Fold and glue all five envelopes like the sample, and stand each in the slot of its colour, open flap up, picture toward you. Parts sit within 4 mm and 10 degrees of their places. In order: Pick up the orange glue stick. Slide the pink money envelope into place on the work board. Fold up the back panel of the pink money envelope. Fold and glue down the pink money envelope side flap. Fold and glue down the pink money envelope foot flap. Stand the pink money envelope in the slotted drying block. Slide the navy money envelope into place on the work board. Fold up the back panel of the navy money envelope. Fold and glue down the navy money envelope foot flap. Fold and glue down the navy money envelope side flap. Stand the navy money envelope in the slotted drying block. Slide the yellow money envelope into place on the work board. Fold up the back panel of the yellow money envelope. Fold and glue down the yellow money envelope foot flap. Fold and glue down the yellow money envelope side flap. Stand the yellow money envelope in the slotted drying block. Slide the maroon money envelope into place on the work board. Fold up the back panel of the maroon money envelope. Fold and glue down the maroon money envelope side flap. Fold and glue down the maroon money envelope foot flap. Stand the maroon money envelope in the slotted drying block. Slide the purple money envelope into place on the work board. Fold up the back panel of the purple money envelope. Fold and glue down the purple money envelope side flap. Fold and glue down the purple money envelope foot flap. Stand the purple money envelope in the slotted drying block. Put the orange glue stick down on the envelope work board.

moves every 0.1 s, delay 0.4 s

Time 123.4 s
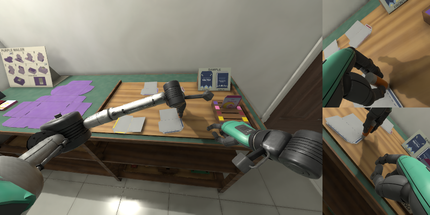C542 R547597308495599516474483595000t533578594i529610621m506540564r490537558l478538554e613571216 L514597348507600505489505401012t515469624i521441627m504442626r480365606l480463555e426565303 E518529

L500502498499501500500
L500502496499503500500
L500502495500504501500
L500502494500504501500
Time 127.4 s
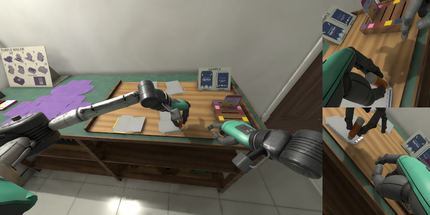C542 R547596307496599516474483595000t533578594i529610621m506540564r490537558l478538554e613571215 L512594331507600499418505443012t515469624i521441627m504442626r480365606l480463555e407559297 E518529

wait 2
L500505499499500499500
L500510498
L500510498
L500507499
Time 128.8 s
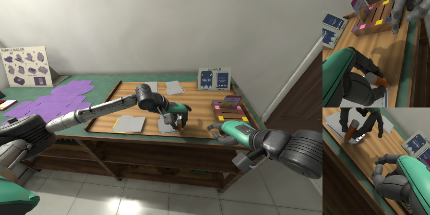C542 R547596308495599516474483595000t533578594i529610621m506540564r490537558l478538554e613571216 L510598330508600497413505451012t516468624i521441627m504443626r480365606l480463555e405559295 E518529

L494503500499505500500
L494503499499505501500
L494502500500504501500
L494502500500504500500
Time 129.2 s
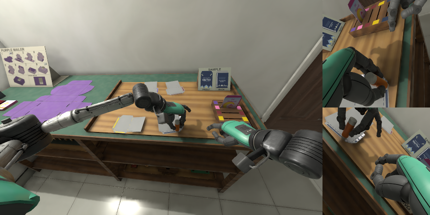C542 R547596308495599516474483595000t533578594i529610621m506540564r490537558l478538554e613571216 L508598329508600497410505456012t516468624i521441627m504443626r480365606l480463555e403558294 E518529

L494503499500505500500
L494503499500505500500
L494502500500504501500
L494502500499504501500
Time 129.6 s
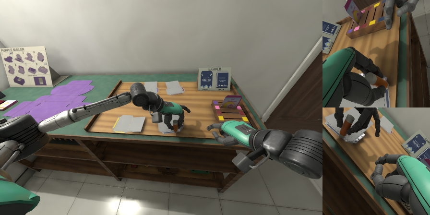C542 R547596308496599516474483595000t533578594i529610621m506540564r490537558l478538554e613571216 L506598329507600496408505462012t516468624i521441627m504443626r480365606l480463555e402558293 E518529

L494503500499505500500
L494503499500505500500
L494503499500504501500
L494503499500504501500
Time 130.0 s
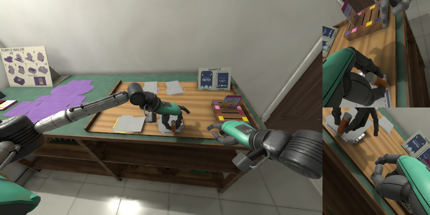C542 R547596308496599516474483595000t533578594i529610621m506540564r490537558l478538554e613571216 L504598329507600496405506469012t516468624i521441627m504443626r480365606l480463555e400557292 E518529

L494502500500505500500
L494503500499505500500
L494503500499504501500
L494503499500504501500
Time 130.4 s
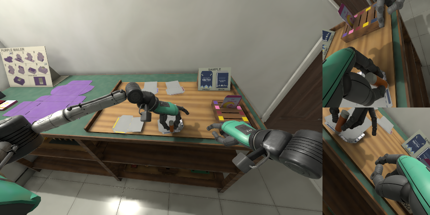C542 R547596308496599516474483595000t533578594i529610621m506540564r490537558l478538554e613571216 L502598329507600495403506475012t516468624i521441627m504443626r480365606l480463555e399557292 E518529

L494503499500505500500
L494503499500505500500
L494503500499504501500
L494503500499504501500
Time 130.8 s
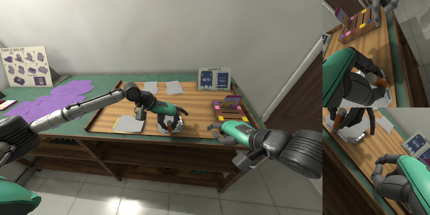C542 R547596308496599516474483595000t533578594i529610621m506540564r490537558l478538554e613571216 L500598328507600495402505481012t516468624i521441627m504443626r480365606l480463555e399556291 E518529

L494503499500505501500
L494503499500505500500
L494503499500504500500
L493503500500504501500
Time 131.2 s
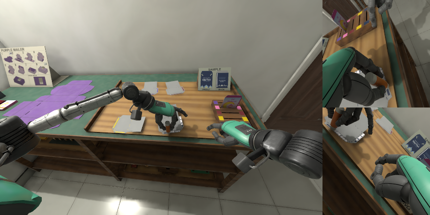C542 R547596308496599516474483595000t533578594i529610621m506540564r490537558l478538554e613571216 L498598328506600494401506488012t516468624i521441627m504443626r480365606l480463555e398556291 E518529

L493503499499505501500e498496500
L494501500499505500500
L496494500
R498500503500499500500 L498486500500501502500
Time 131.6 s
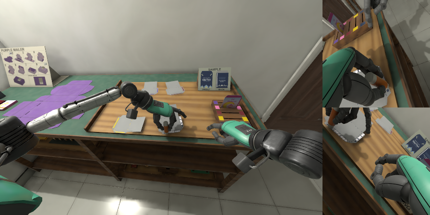C542 R547596308496599516474483595000t533578594i529610621m506540564r490537558l478538554e613571216 L496598328506600494400506494012t516468624i521441627m504443626r480365606l480463555e397556290 E518529

R491500518499495502500 L496482499501501507500
R483500534497491504500 L492485498502503513500
R479500544497488505500 L489488498502503517500
R478500545497488506500 L488490498502503518500
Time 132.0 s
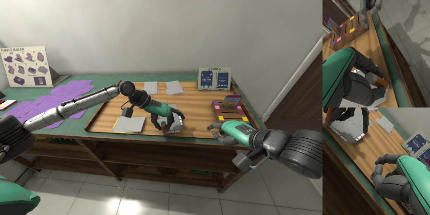C542 R547596307496599516474483595000t533578594i529610621m506540564r490537558l478538554e613571215 L494597327506600493400506500012t516468624i521441627m504442626r480365606l480463555e397554290 E518529

R478499545497488506500 L488492498503503517500
R478500544497488506500 L488495497503503517500
R479501544497488505500 L489498497502503517500
R479503545497489505500 L489500498502503518500
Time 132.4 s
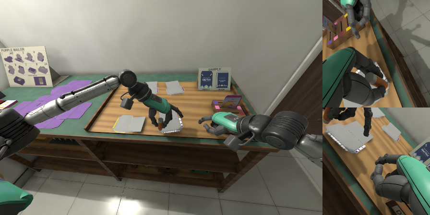C542 R541597319489599512464485592000t533578594i529610621m506540564r490537558l478538554e607575228 L490591327489599495401489503012t516468624i521441627m504442626r480365606l480463555e399552294 E518529

R479507545498489505500 L488501498502503518500
R480511543498489505500 L488502497503503517500
R482513540498490505500 L489502497503503516500
R483514537498491504500 L490501498502503515500
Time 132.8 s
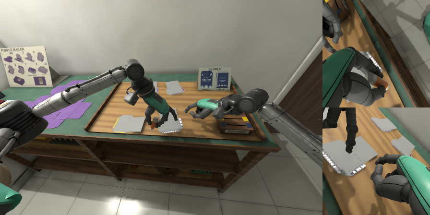C542 R531597338479598503449486585000t533578594i529610621m506540564r490537558l478538554e596575246 L484588326464593500407465506012t516468624i521441627m504442626r480365606l480463555e404549298 E518529

R488511526499494503500 L493501499501502511500
R494505512500497501500 L497500499
hold
hold
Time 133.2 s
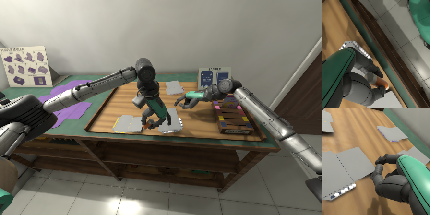C542 R522601355472596494436486576000t533578594i529610621m506540564r490537558l478538554e579570263 L478589325442582505419442508012t516468624i521441627m504442626r480365606l480463555e410548301 E518529

hold
hold
hold
L500500500
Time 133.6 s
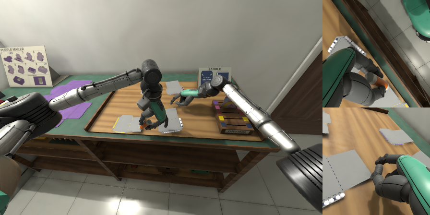C542 R519604362470595491432485572000t533578594i529610621m506540564r490537558l478538554e569565269 L476589325435576507425434509012t516468624i521441627m504442626r480365606l480463555e412548303 E518529

hold
L500500499
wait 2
R500507498 L507509497508500499500
R500513496500500501500 L513517494514500499500
R500514494 L511519495511500499500e501504500
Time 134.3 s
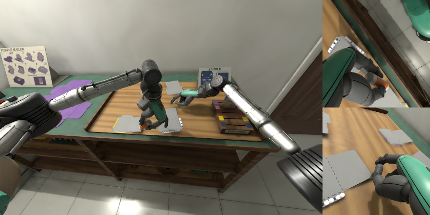C542 R519604362470595492432485572000t533578594i529610621m506540564r490537558l478538554e569565269 L476589325435576507425435509012t516468624i521441627m504442626r480365606l480463555e412548303 E518529

R500509494 L505515498
R500505494 L501509499
R500501493 Lr499498498
R501498494 L499505500499500502500r500496497
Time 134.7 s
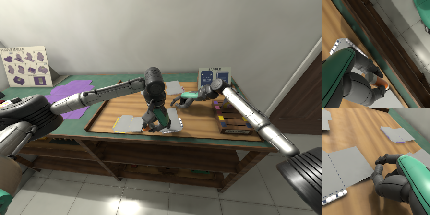C542 R519607361469595491432485572000t533578594i529610621m506540564r490537558l478538554e569567268 L480593324436575516424435501012t516468624i521441627m504442626r480365606l480463555e412549302 E518529

R501496495 L499505501
R501492494
R501488492i501497501 Lr499495496
R501485489 Lr499494495
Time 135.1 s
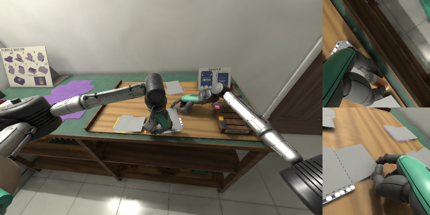C542 R519609358469595492433484572000t533578594i529610621m506540564r490537558l478538554e572570266 L481596324438576519422437499012t516468624i521441627m504442626r480367607l480463555e411549302 E518529

R501484486i501495502
R502485483i501495502e518500491
R502486480i501494502
R503489477i501495502
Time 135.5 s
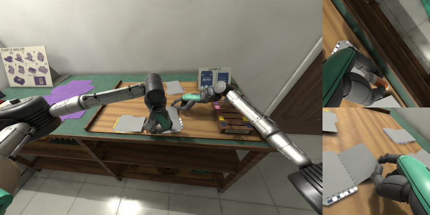C542 R519605356469595492433484573000t533578594i528614620m506540564r490537558l478538554e575571264 L481596324438576519422437498012t516468624i521441627m504442626r481367607l480463555e411549302 E518529

R503493476i500499500
R503498475i500502499
R503502476i499503499
R502502485
